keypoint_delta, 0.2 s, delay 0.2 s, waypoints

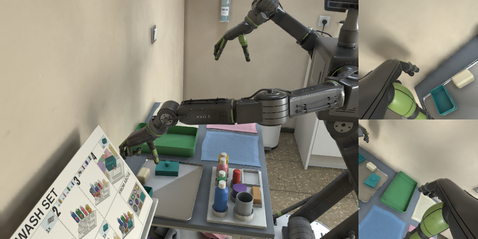R 206 381 1211, 0 100 0, -99 0 17, 96, tips 15 -12 123, 21 106 124, 4 106 125, -13 107 122, -28 104 102. L -125 642 919, -2 100 1, 96 2 -27, 96, tips 15 10 124, 24 -104 125, 6 -104 125, -10 -40 66, -21 -39 60. Base. Camera 818, 0 47 88, 100 -1 0

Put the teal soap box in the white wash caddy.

R500504500500501500500501500 L501504500499501499499500499t500500500i500500500m500500500r500500500l500500500 B500500500
